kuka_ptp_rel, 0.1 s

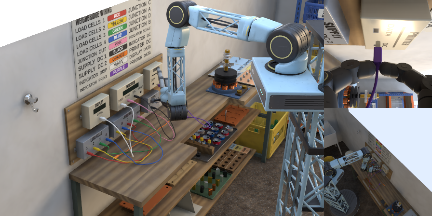R joints 37 82 8 107 41 -104 0, 548 -497 1024, 24 -97 5, -3 4 100, 4, tips 0 -16 160, 30 95 176, 0 12 162, -30 95 176. Torso joints 801. Base. Camera 536 1766 2041, 1 -89 -45, -100 -1 1

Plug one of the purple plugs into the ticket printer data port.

PTP_REL {A1 -0.06, A2 0.06, A3 0.05, A4 -0.10, A5 0.06, A6 -0.04, A7 -0.08}
GRIP(0.0)
SET_thumb({thumb_x 0.0, thumb_y -1.7, thumb_z 1.2})
SET_middle({middle_x 0.0, middle_y 1.2, middle_z 1.2})
